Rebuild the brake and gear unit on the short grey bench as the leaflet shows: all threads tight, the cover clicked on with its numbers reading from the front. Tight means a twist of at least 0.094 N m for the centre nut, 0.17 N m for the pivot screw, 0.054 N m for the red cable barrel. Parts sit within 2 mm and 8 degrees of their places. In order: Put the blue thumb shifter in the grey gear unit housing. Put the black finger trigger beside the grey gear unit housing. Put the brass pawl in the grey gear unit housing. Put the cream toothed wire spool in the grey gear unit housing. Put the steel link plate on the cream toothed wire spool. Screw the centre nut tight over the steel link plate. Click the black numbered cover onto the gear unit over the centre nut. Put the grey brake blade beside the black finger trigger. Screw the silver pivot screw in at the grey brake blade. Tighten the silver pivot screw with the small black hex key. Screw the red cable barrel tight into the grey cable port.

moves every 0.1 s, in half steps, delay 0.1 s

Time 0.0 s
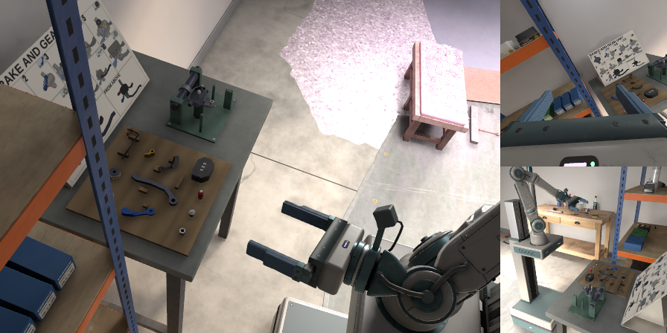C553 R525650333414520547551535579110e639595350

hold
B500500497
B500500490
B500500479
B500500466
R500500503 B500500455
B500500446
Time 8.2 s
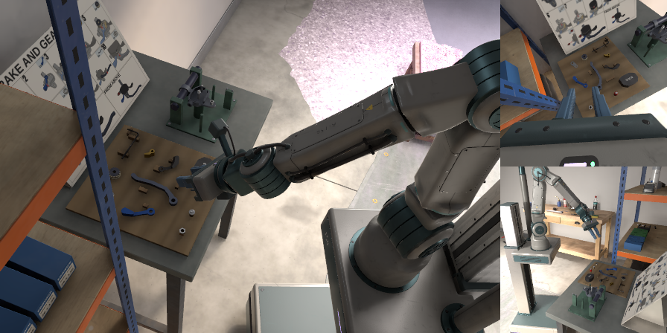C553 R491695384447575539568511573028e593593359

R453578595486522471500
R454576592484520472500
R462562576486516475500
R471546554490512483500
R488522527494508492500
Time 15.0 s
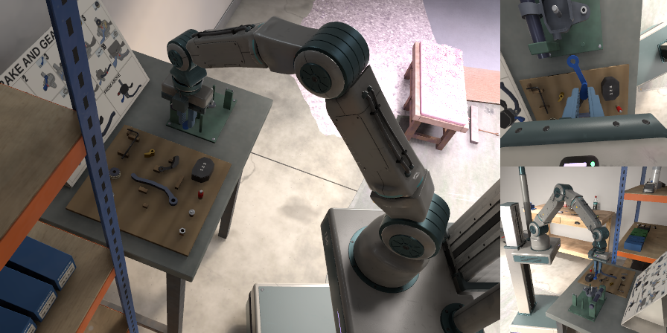C553 R490721445500600500595500467014e549619396

R538506564499454498500
R518516531500476500500
R505518506
hold
R499502498
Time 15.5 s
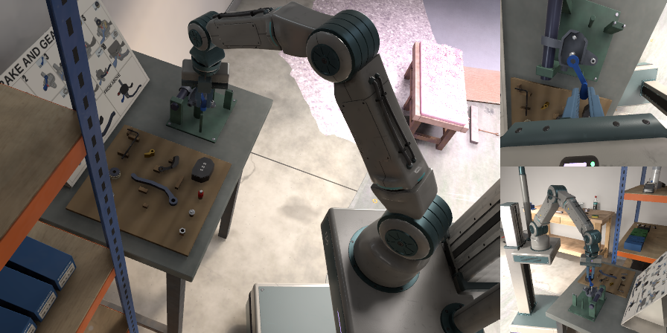C553 R498722458500600500600500501014e554620405

hold
hold
R498508507496500501500
R496514515494500502500
R498518514
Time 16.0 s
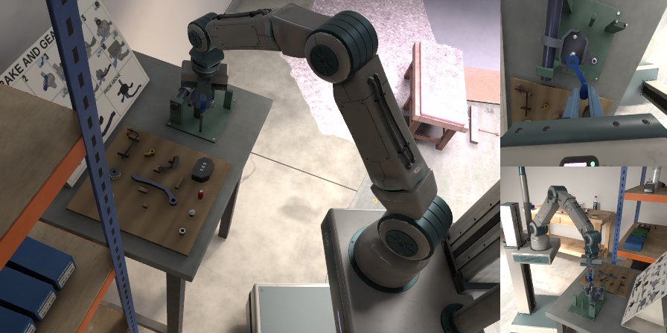C553 R498723459499600499600501501014e554621405

R499512506
R499508498498500501500
R499508498
R500508500
R500504500500500500500
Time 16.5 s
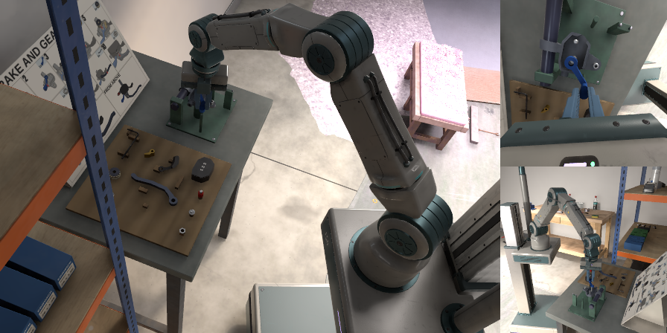C553 R497725460498600497600502501014e553623408

hold
hold
R500516500
R499530498
R499536498
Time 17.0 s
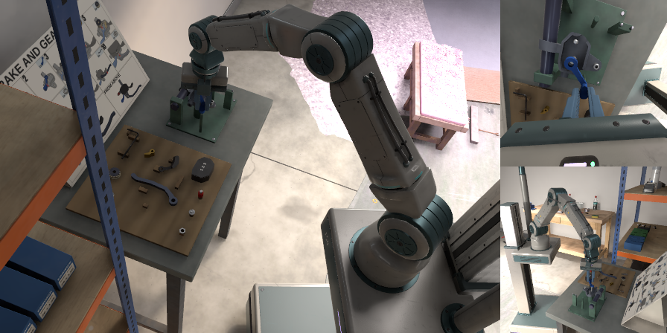C553 R497727460498600498600502501014e553624408

R499532498
hold
R500522500
hold
hold
R500512500
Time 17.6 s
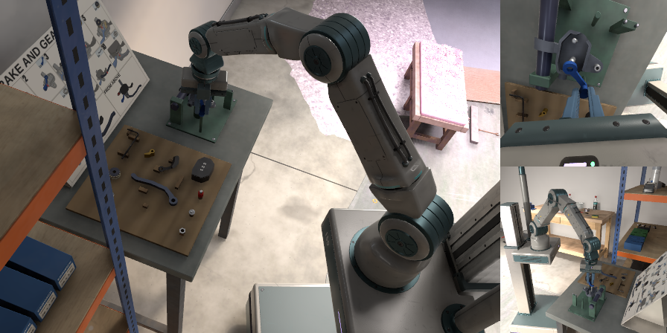C553 R497730460498600497600502501014e552625409

R500504500
R501504502500496500500
R504502502500492500500
R505504504500490500500
R505504504502492499500
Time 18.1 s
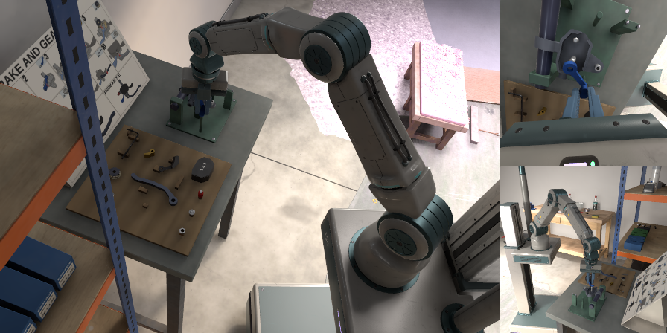C553 R498730460498600497600502504014e553625409

R502502503502500499500
R498502501502508499500
R496502501500514500500
R493502500500514500500
R493502500500514500500
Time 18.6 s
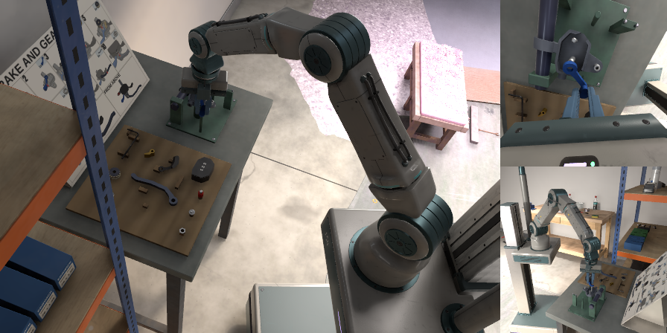C553 R497730460498600497600502500014e552625409

R493502500500510500500
R497502502500500500500
R502504503500492500500
R504506502501490502500
R504510502500492500500
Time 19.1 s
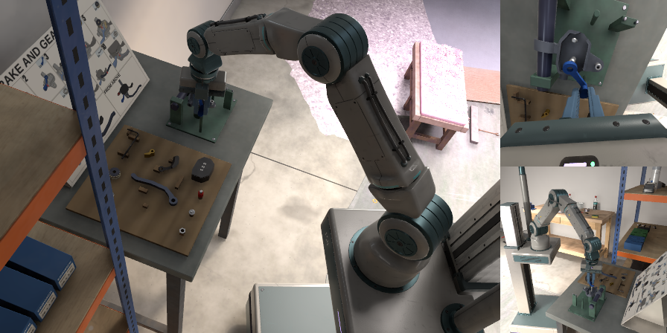C553 R497730460498600497600502498014e552625409

R504514502
R504520502
hold
hold
R501506502
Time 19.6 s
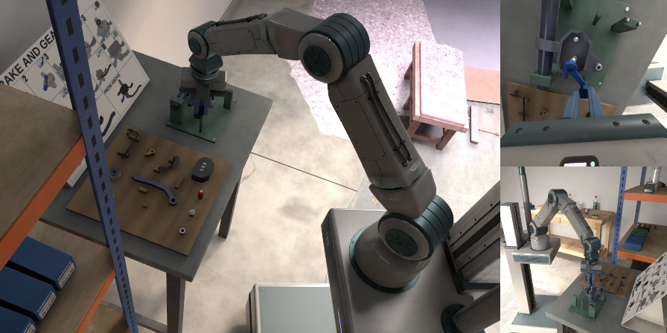C553 R497730460498600497600502500014e552625409

R499494498500500500500
R499488498493500500500
R500484497486500501500e503506510
R503484500477500500500
R500486500473500500500
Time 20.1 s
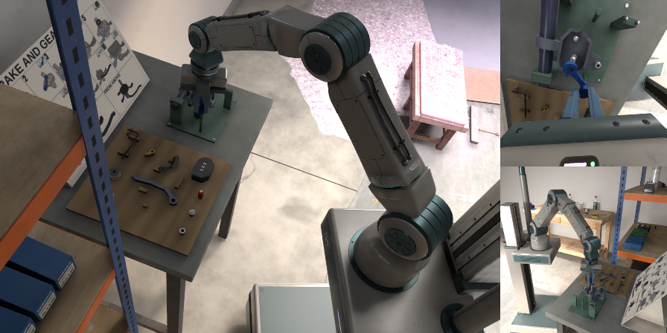C553 R497728459498600490600502500014e553626410

R501484502466502501500
R501484502463502500500
R501484502462502499500
R500484500464500499500
R500486500470500500500
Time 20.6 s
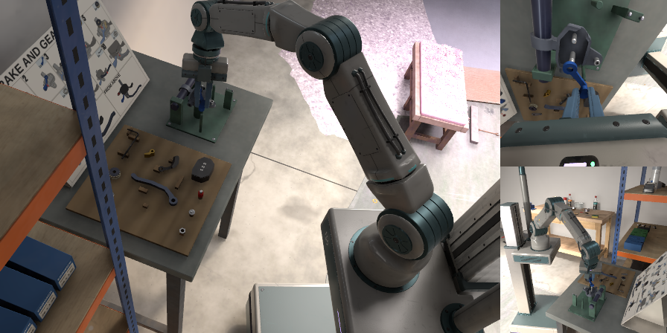C553 R497723460498592462600502499014e554635421

R501490502478500501500
R500494500487502500500
hold
R500500500500500500500
R500500500
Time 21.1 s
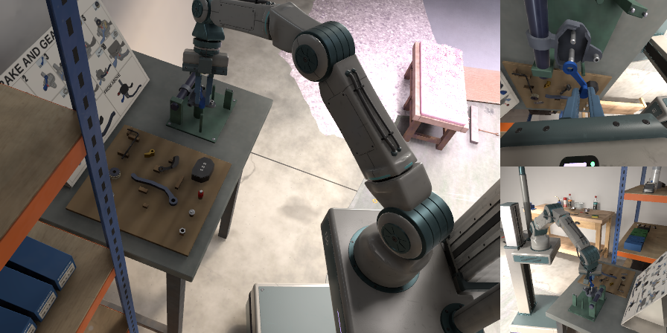C553 R497721460497586450600502498014e554642427

hold
R500500500
R503502500500500497500
R504504502
R501506502
R500506500
